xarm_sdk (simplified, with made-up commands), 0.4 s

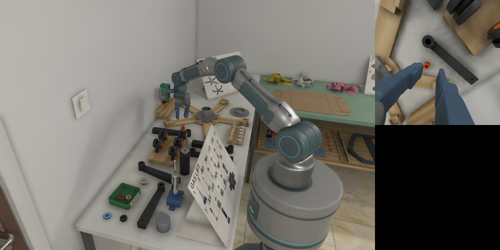R 497 -576 104, 5 -6 -100, 97 26 3, 33. Base. Camera 446 853 908, 0 -86 -52, -100 -1 1
arm.set_servo_cartesian([496.5, -575.6, 104.2, 178.2, 4.2, 104.8])
arm.set_gripper_position(308)
base.move(0.0, 0.0, 0.0)

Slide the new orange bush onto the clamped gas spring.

arm.set_servo_cartesian([485.9, -607.4, 59.9, 178.4, 4.7, 101.7])
base.move(-0.2, 0.0, 0.0)
